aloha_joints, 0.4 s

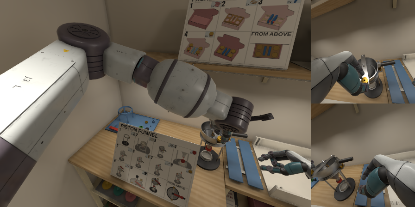R joints 58 100 -80 119 17 1 125, 517 -446 175, 27 71 -65, 93 -36 0, 10, tips 21 37 153, 23 80 154, 8 54 93. L joints 118 7 -109 112 59 -73 127, 566 -243 279, 4 -26 -97, -99 -13 -1, 16, tips 22 -32 154, 23 -83 155, 8 -55 93. Torso joints 553. Base. Camera 139 9 695, 85 9 -52, 10 -99 0
[2.065, 0.115, -1.896, 1.950, 1.028, -1.277, 2.220, 0.14, 0.022, -0.032, 0.154, 0.023, -0.083, 0.155, 0.008, -0.055, 0.093, 1.004, 1.740, -1.399, 2.081, 0.293, 0.016, 2.178, 0.08, 0.021, 0.037, 0.153, 0.023, 0.080, 0.154, 0.008, 0.054, 0.093, 0.553, 0.000, 0.000, 0.000]

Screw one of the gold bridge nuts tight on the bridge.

[2.063, 0.017, -1.889, 1.889, 1.130, -1.483, 2.462, 0.14, 0.022, -0.032, 0.154, 0.023, -0.084, 0.155, 0.008, -0.055, 0.093, 1.006, 1.741, -1.399, 2.082, 0.293, 0.017, 2.178, 0.08, 0.021, 0.036, 0.153, 0.023, 0.080, 0.154, 0.008, 0.054, 0.093, 0.552, 0.000, 0.000, 0.000]
